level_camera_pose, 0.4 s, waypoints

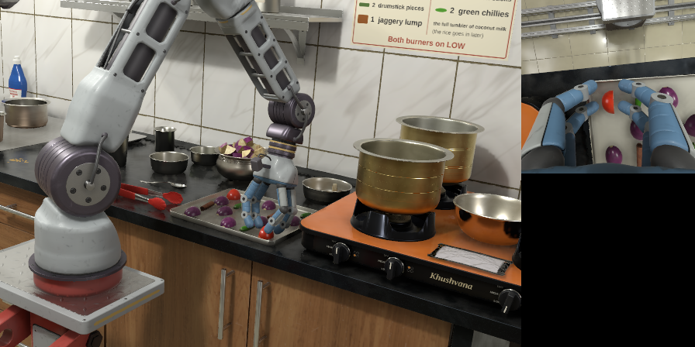R 39 472 1295, -17 96 -23, -81 0 59, 30, tips 18 -23 147, 18 23 147, -18 23 147, -18 -23 147. Camera 509, 2 27 96, 100 -6 0
R510618574483596477419500559030t500500500i500500500m500500500r500500500

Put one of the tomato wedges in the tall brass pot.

R510622574483596477420500560020t500505500i500495500m500495500r500506500
